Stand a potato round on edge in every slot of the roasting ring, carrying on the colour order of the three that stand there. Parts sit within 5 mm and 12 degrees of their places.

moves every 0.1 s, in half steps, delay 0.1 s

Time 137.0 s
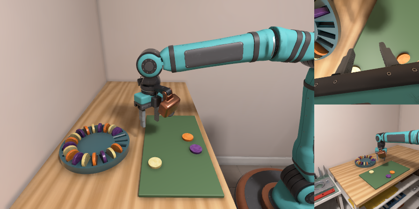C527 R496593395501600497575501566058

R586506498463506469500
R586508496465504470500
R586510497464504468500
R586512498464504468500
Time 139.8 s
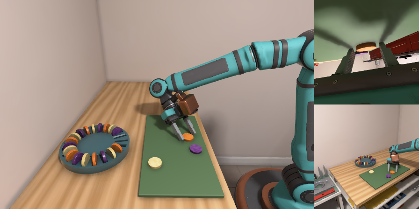C527 R533608393547563438580500561058

hold
hold
R496484498505502503500
R487462498513502510500
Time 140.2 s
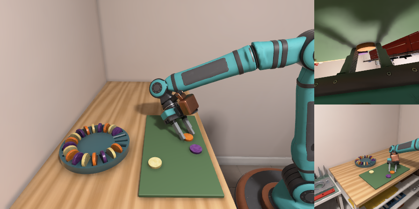C527 R533608393547563438580500561042

R473444496523504517500
R458442494531504523500
R442450495534506526500
R432460494536504527500
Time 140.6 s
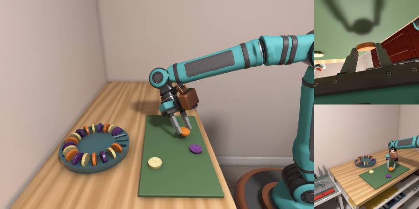C527 R527599393539575447581500559042

R429466496536506526500
R426472495538506527500
R425474495537506527500
R425478494538504526500
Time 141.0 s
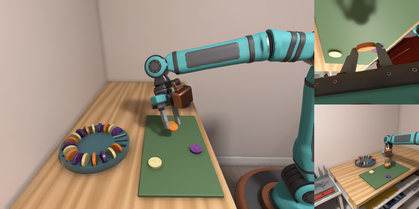C527 R515594392525590464583500556042

R423480495538504527500
R424484495538506526500
R422484495538506527500
R424486496538506526500
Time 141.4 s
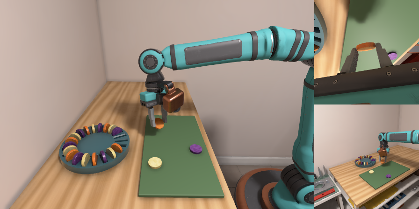C527 R501591392510598485584500554042

R421488494539504524500
R421492496540504523500
R420494496539506524500
R421496496539506525500
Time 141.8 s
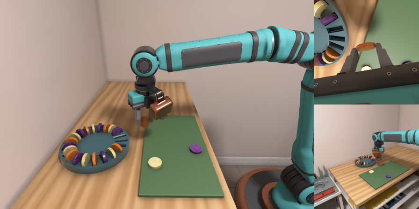C527 R487590391496600508586500551042

R422498496539506524500
R420504498540504523500
R424514497540504523500
R431524498539504521500
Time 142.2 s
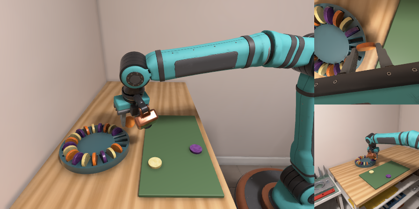C527 R473590391483594531588500548042

R451526497532504517500
R473516498519502512500
R491506501
hold
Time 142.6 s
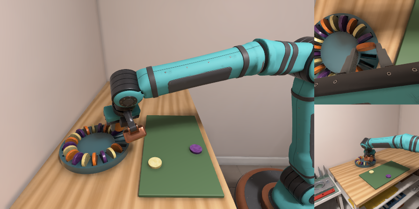C527 R465594390476585547589500546042

hold
R502498501
hold
hold
R504496501
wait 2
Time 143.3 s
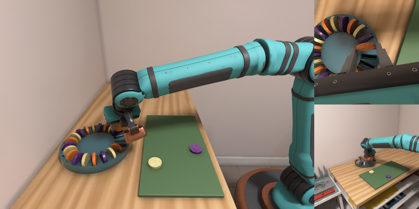C527 R465594390475585547588500547042

R501524504511500504500
R499546508520502509500
R500556506518502508500
R501544503
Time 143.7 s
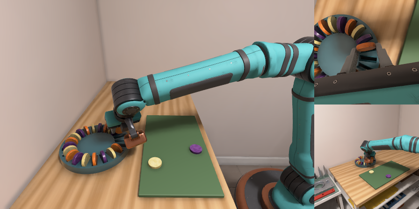C527 R465599391473581553589500546042

R504524501
R502512501500500500516
R502504501
hold
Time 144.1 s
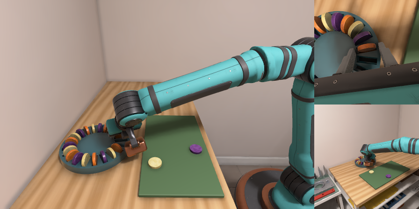C527 R465604391472579555589500546058

R502498501
R502492501
R505470497494500498500
R511448493487500494500
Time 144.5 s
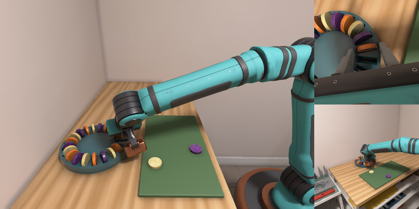C527 R465604391472579554589500546058

R520440483476502488500
R529452474468504483500
R536468466462504481500
R542478461458504480500
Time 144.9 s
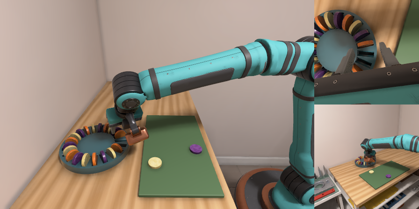C527 R468595388479588543590500545058

R545484461458504479500
R545488459456504480500
R545494459456504479500
R544496459457504479500
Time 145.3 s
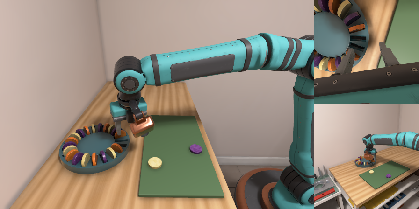C527 R476593381491597520590500543058

R544498460456504480500
R545498460457504480500
R546500459458504482500
R544502461458504481500
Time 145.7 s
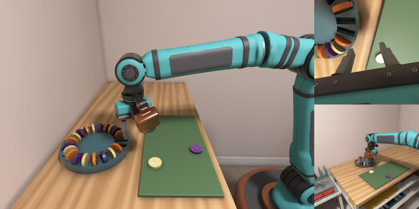C527 R483593374502600495591500541058

R546506460458504482500
R543508461456504481500
R544512462455504482500
R542512463456504481500
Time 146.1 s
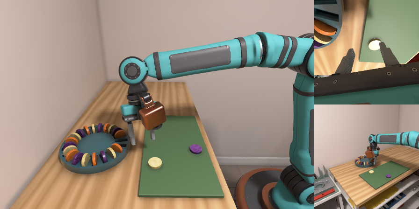C527 R490594367513595470592500539058

R542518464456504481500
R540520465457502483500
R536530470457502482500
R529534475458502485500
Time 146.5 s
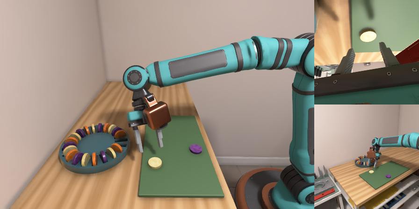C527 R497597361521582447593500537058

R518526485470504488500
hold
hold
hold
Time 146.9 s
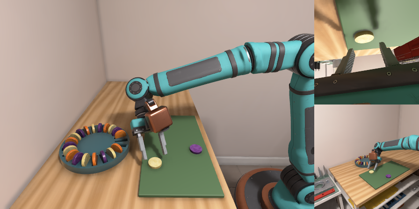C527 R500601358525571434594500535058

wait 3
R501518498490498496500
R499534497481498493500
R498540499481500493500
R500526500
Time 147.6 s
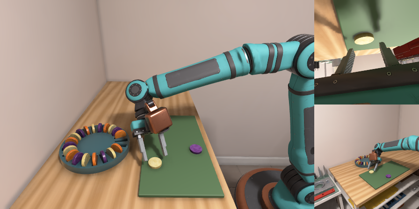C527 R500604358527567431593500536058

hold
R503500499
hold
R501500498500498500482
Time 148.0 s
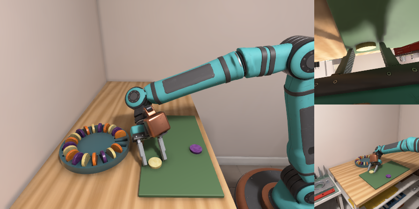C527 R500607358528563428593500535058

R503498499
hold
hold
R500486500506502502500
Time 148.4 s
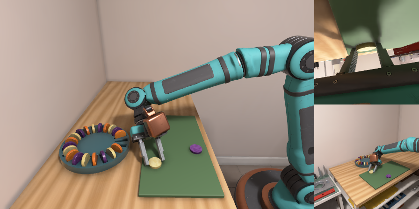C527 R500608358528563428593500536044

R496466502516504506500
R491450506527504511496
R485448512536504514500
R479456518540506516500
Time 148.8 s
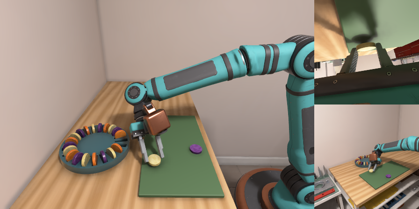C527 R499604359526569432594500535043

R473462521542506516500
R470464524542506515500
R467468528544506515500
R466472527545506514500
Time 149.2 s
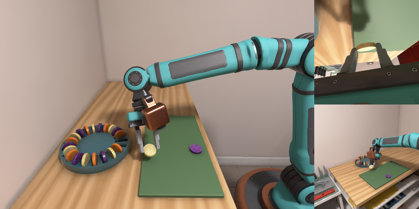C527 R495597362517585450595500532043

R462474528544506515500
R463478529542506514500
R461480531542506513500
R462482532544506513500
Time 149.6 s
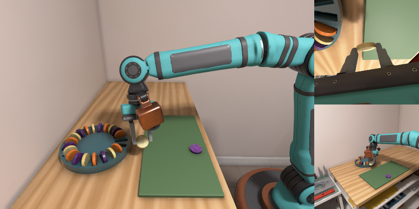C527 R488593367508596474596500528043

R461484533544506513500
R461486531544504512500
R459488532544504513500
R460492533545504512500
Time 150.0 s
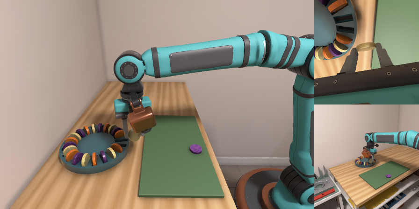C527 R481590373500600499597500525043

R459494534545506511500
R458500536545506511500
R457502535545506510500
R463512533545506511500
